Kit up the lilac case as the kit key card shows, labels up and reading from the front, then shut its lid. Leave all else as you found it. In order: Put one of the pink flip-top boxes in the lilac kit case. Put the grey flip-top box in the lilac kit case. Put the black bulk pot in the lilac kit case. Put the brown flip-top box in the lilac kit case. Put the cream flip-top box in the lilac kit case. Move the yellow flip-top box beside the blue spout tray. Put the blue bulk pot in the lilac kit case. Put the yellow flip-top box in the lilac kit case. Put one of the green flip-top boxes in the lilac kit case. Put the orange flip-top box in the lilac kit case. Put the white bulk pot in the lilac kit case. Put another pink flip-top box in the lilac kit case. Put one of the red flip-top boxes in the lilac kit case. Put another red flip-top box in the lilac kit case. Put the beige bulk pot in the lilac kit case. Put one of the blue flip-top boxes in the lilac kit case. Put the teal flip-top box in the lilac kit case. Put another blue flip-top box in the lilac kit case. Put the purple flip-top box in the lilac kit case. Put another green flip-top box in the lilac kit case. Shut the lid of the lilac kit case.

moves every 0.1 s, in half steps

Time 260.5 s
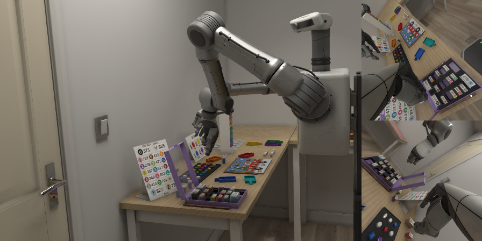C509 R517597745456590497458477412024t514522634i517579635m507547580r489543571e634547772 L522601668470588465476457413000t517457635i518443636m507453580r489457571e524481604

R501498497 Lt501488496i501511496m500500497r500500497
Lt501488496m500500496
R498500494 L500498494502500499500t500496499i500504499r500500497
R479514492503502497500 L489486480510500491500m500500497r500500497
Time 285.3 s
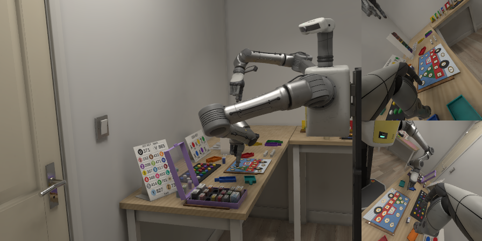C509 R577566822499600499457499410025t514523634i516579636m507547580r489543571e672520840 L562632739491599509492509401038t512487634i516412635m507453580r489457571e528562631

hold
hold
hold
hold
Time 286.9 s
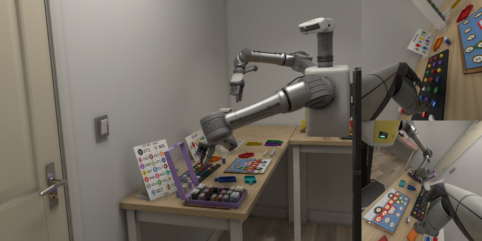C509 R577566822499600500457499410025t514523634i516579636m507547580r489543571e672520840 L517635750467594504533516407020t514475634i517425635m507453580r489457571e530570639

L378504532501464521500t500498500i499502500e511518566
L378504532498464520500i500501500m500500501e515518577
L382504530496464520500t501491498i501508498m500500498r500500498e520518586
L393504527495468518500t500498500i500501500m500499500r500500501e524516587
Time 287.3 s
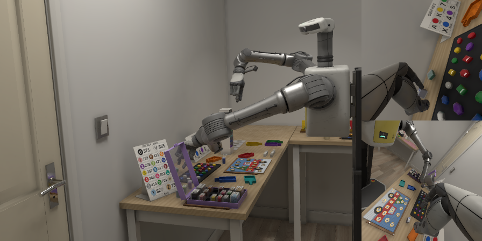C509 R577566822499600500457499410025t514523634i516579636m507547580r489543571e672520840 L493636756457590494552519417017t515474634i516427635m507453581r489457571e533573654

L409502524497472516500t500498500i500502500r500500501e527512584
L430504519498478513500t500495499i500505499m500500498r500499498e527512577
L453506511499484511500t500501500i500499500m499500500r500499500
L477502506500490506500i499496501m500500501r500500501
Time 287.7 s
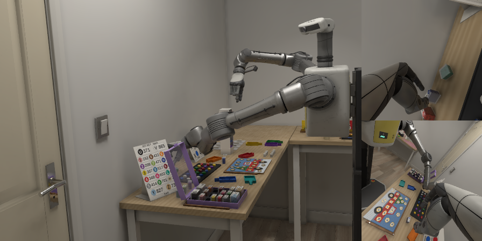C509 R577566822499600500457499410025t514523634i516579636m507547580r489543571e672520840 L474638761450585482566523428009t516468633i517433634m507453579r489456570e538575668

Lt499504501m500500502r500501502
L499496498
hold
L501500497
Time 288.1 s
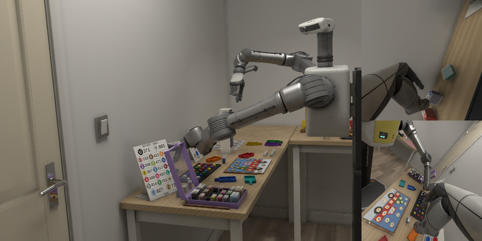C509 R577565822499600500457499410025t514523634i516579636m507547580r489543571e672520840 L473638761450584481567524429016t515472634i516427636m507453581r489457572e539576670

L503510497500494500500
L503520495500488500500
L503526495
L501524496
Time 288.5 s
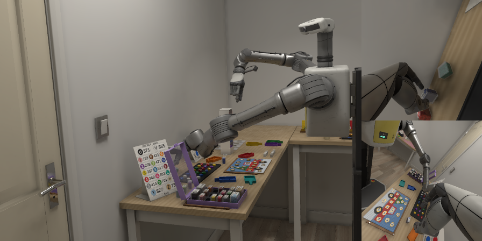C509 R577566822499600500457499410025t514523634i516579636m507547580r489543571e672520840 L473642761451584478570523433016t515472634i516427636m507453581r489457572e541579673

L501518497
L501510496
L503504497
hold
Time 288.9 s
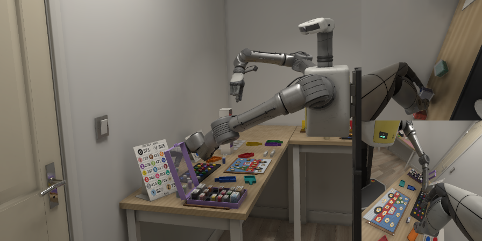C509 R577565822499600500457499410025t514523634i516579636m507547580r489543571e672520840 L473645761451584478570524433016t515472634i516427636m507453581r489457572e543581673

L501498497
hold
Lt500498500i500503500
Lt501495501i501506500
Lt501492501
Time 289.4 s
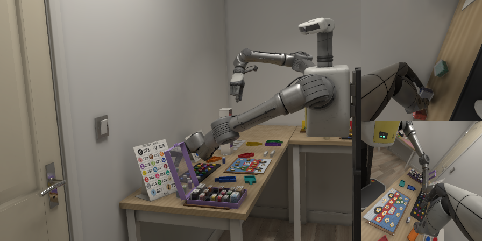C509 R577565822499600500457499410025t514523634i516579636m507547580r489543571e672520840 L473645761451584478570524433013t515470634i516430636m507453580r489457572e543581674

Lt501495500i501506500
Lt501494500i500505500
Lt500496498i500505498m500500499r500500499
Lt501491497i501509497m500500497r500499497
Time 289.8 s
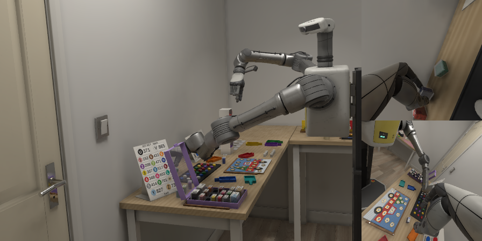C509 R577565822499600500457499410025t514523634i516579636m507547580r489543571e672520840 L473645761451584478570524433007t516466635i517433636m507453580r489457572e543581674

Lt501486495i502513495m500500496r500500497
Lt501486496r500500497
L503490497t501486496m500500497r500500497
L503478497t501487496m500500497r500500497
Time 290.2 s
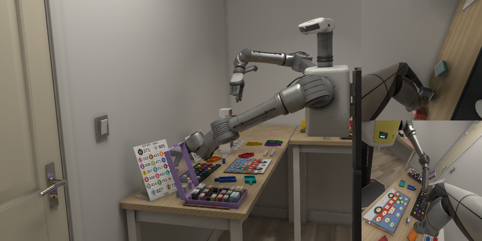C509 R577566822499600500457499410025t514523634i516579636m507547580r489543571e672520840 L473644761451584478570524433006t516466634i517435635m507453576r489456567e542580673

L501468497t501486496m500500497r500500497
L501464496t501486496m500500497r500499497
L501474497t501487496m500500497r500499497
Lt501486496m500500497r500499497
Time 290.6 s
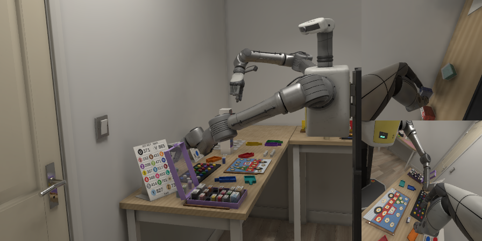C509 R577565822499600500457499410025t514523634i516579636m507547580r489543571e672520840 L473639761451584478570524433006t516466634i517435635m507452572r489456563e540578672

L501498497500498500500t501486496m500500497r500499497
Lt501487496m500500497
Lt501487496m500499497r500499498
L503492497t501487496r500499499e499492504
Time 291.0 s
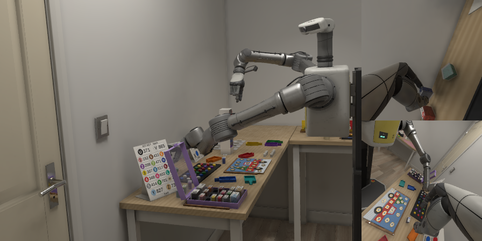C509 R577566822499600500457499410025t514523634i516579636m507547580r489543571e672520840 L473639761451584478571524433006t516466634i517435635m507452569r489455561e540578672

L503466495501502497500t501487496e487476494
L501434491503506495500t501487496e474460477
L506412481505520484500t501487496e457440445
L513406468505532471500t501487496
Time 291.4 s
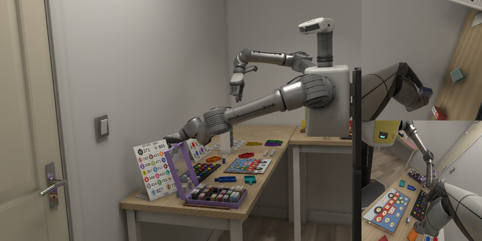C509 R577566822499600499457499410025t514523634i516579636m507547580r489543571e672520840 L474625759456588484566520427006t516465634i517435635m507451568r489454560e534569665

L522418457505544465500t501487496
L532440450505550463500t500487496
L540458443501556466500t500487496
L548470436499558473500t500487496e483420417
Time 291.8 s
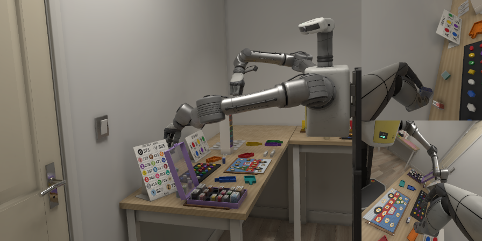C509 R577565822499600500457499410025t514523634i516579636m507547580r489543571e672520840 L482614748475597498537508407006t516465634i517435635m507451568r489454560e527554643

L559482428498560480500t500487496
L569490423498564488500t500487496
L576502418501564497500t500487496
L581514412504564505500t500487496
